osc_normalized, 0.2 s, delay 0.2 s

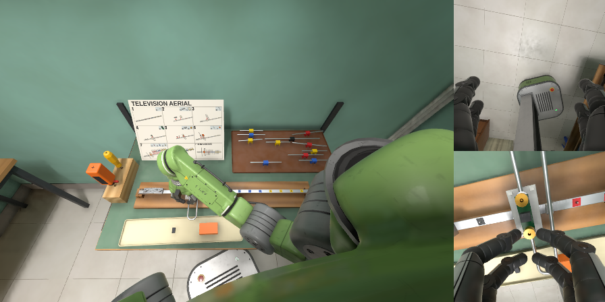R 393 8 83, -6 5 -100, -57 -82 -1, 19, tips 18 -18 147, 18 17 147, -18 11 145, -18 -11 145. L 19 542 134, 0 0 -100, 96 -28 0, 126, tips 18 74 147, 18 -74 147, -18 -74 147, -18 74 147. Base. Head -25 55. Camera 96 -28 773, 52 -24 -82, -42 -91 0

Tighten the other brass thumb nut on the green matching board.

[0.000, -0.032, 0.004, -0.005, -0.004, 0.505, 0.68, 0.000, 0.000, 0.000, 0.000, 0.000, 0.000, 0.000, 0.000, 0.000, 0.000, -0.008, 0.003, 0.000, 0.000, 0.000, 0.000, 0.000, 0.000, -1.00, 0.000, 0.000, 0.000, 0.000, 0.000, 0.000, 0.000, 0.000, 0.000, 0.000, 0.000, 0.000, 0.000, 0.000, 0.000, 0.000, 0.000]
